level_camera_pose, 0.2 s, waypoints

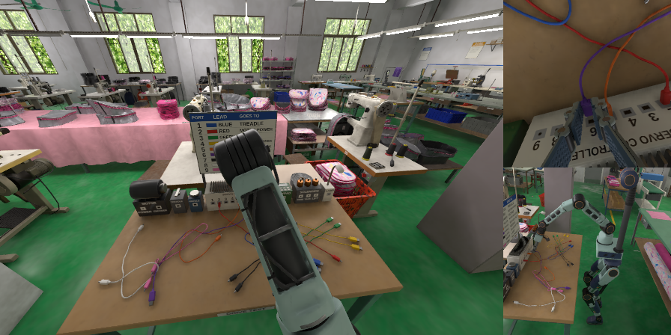R -31 640 647, -4 94 34, -99 0 -11, 17. Base. Head -6 32. Camera 723, 0 53 85, 100 0 0
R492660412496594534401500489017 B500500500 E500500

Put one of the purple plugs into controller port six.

R492661414496594534401500489000 E500499
